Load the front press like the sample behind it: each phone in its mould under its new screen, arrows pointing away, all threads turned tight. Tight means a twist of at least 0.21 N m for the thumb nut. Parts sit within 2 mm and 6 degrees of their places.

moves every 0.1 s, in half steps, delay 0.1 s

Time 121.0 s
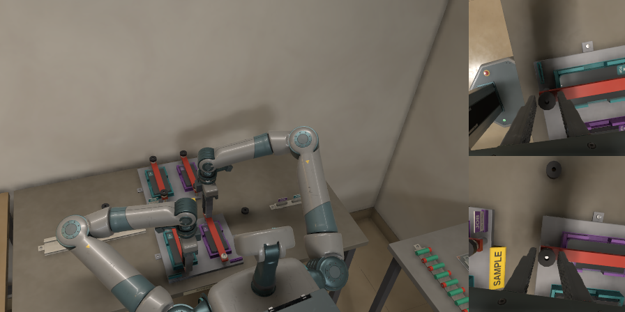C541 R489834544500600500533500406040e571743542 L474834482500600500468500595040e393780468

R501496498500374500500 L501498498500372500500
R503498500500364500500e504544525 L501498498500360500500e498454479
R501498498500360500500 L501498498500358500500
R501498498500360500500 L501498498502356501500
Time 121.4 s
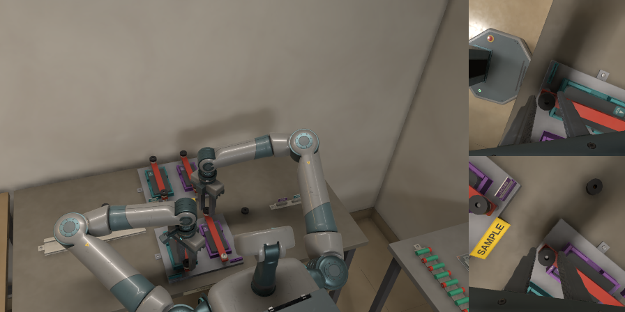C541 R489834544500600500582500443040e572749546 L474834482500600500417500556040e392774465

R501500498500358500500e502544521 L501498498502356501500e501456481
R503498500500358500500 L503498500500356500500
R501498498500358500500 L503498500500356500500
R501498498500360500500e500538514 L501498498500356500500e505458479
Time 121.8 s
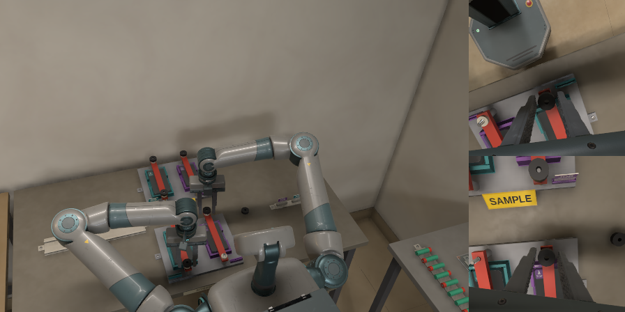C541 R489834544500600500598500521040e573756550 L474834482500600500403500478040e393766462

R501500498500360500500 L501498498500356500500
R501500498500360500500 L501498498500356500500
R501498498500358500500e498534513 L501498498500356500500e509456480
R503498500500358500500 L501498498502356501500
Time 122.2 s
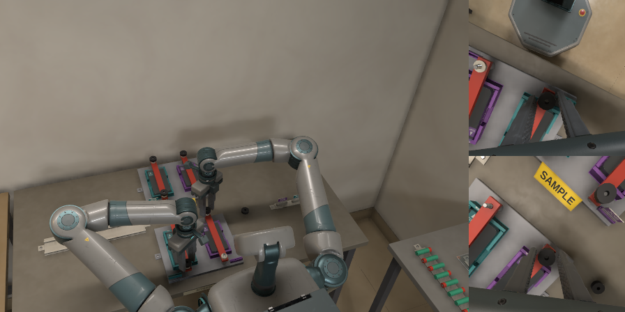C541 R488834544500600500553500585040e573762552 L474834482500600499450500413040e393759459

R503498500502358501500 L501498498502356501500
R502498497500358500500e498532510 L501498498500356500500e515454479
R501498498500358500500 L503498500500356500500
R501500498500358500500e495526507 L501498498500356500500
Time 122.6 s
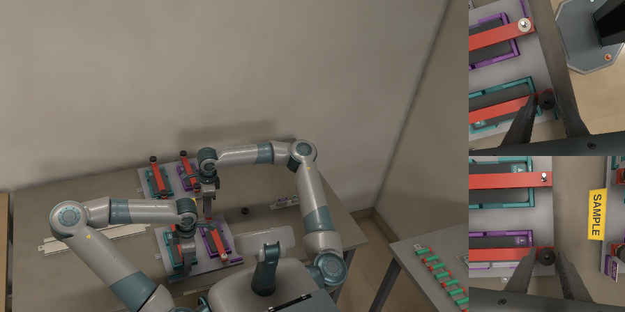C541 R489834544500600500475500597040e573768554 L474834482500600500530500405040e395751455

R501498498500360500500 L501498498500356500500
R501500498500360500500 L501498498500356500500e521454481
R501498498500358500500 L501498498500356500500
R501498498500358500500e497528508 L503498500500356500500e527448480
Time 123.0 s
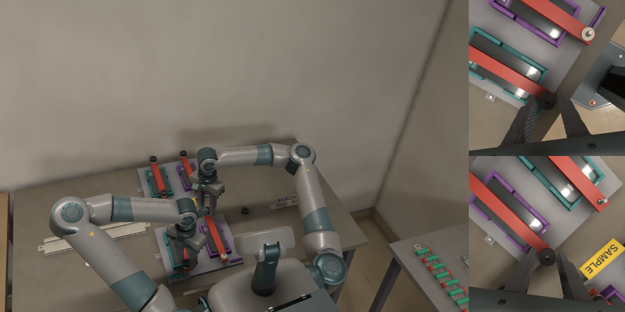C541 R489834544500600500413500549040e572772555 L474834482500600500590500457040e399743452

R501498498499358502500 L501498498500356500500
R501498498500358503500e501524506 L501498498500356500500
R501500498499360502500 L501498498500356500500
R501500498500360500500 L501498498502356501500e541444480
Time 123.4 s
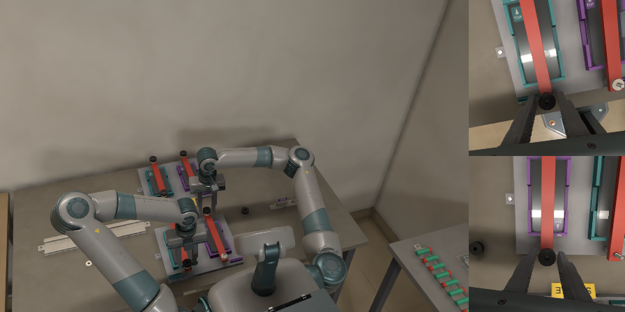C541 R489834544500600500405500470040e572776556 L474834482500600500593500538040e404734448

R501498498500358500500 L501498498502356501500
R501498498502366501500e496520502 L501498498500356500500e552440478
R503498500502404501500 L501498498500356500500
R503498500500446500500 L501498498500364500500
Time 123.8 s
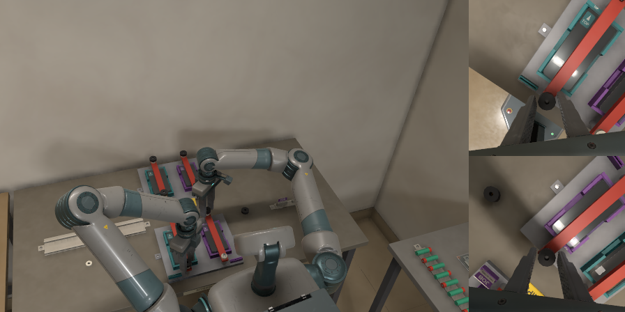C541 R488834544500600500455500411040e571780557 L474834482500600500535500594040e411724445

L501498498502402501500
hold
hold
L501500498500494500500
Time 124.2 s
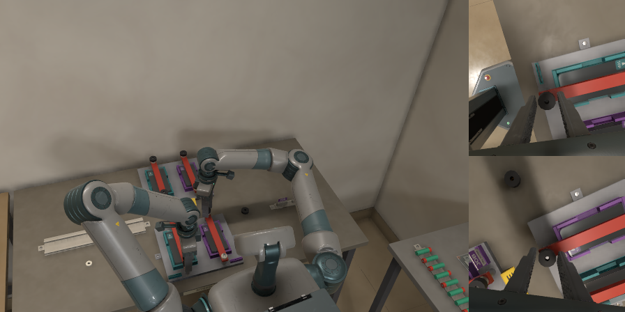C541 R489834545500600500477500403040e571781557 L474834482499600500475500597040e419717442

hold
L501498498
R501498498500506500460 L501498498500506500460
R501498498500518500500 L501498498500518500500
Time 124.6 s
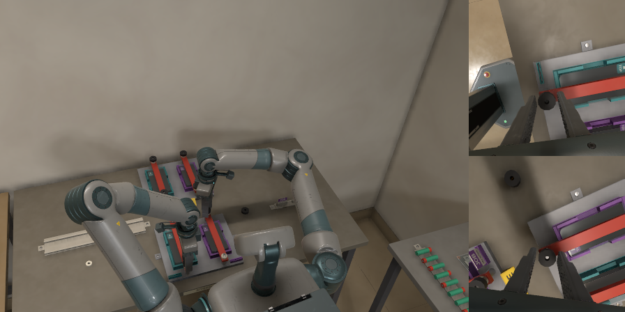C541 R489834545500600500477500403040e571781557 L474834482500600500472500596040e419716442

R501498498502546501500 L501498498500548500500
R501498498502584501500 L501498498500586500500e460538516
R501498498500616500500e502482497 L501500498500618500500
R501498498500632500500 L501500498500634500500
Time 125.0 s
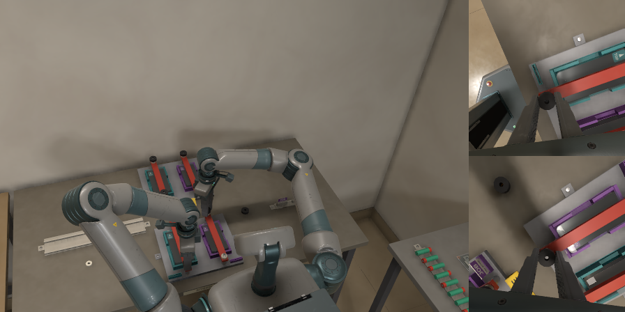C541 R489834544500600500456500410029e571780557 L474834482500600500495500600029e416719443

R501498498500638500500 L501500498500640500500e446564525
R503498500501640498500 L501500498500642500500
R503498500501642498500e501476496 L501500498500644500500
R503498500501642498500 L501500498500644500500
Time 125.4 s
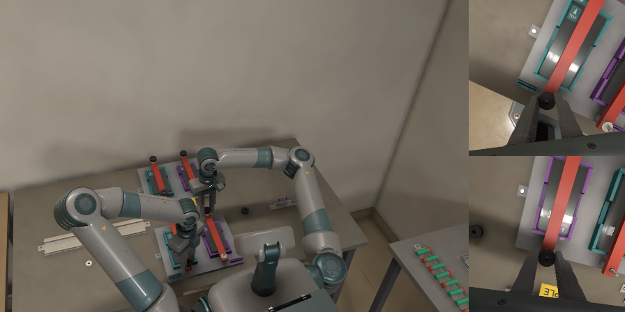C541 R488834544500600500406500466029e572777556 L474834482500600500567500575029e407729446

R503498500501642498500 L501500498500644500500e463560525
R503498500500642500500 L501500498500644500500
R503498500498642499500e500474493 L501500498500644500500e472556522
R503498500498642499500 L501500498500644500500
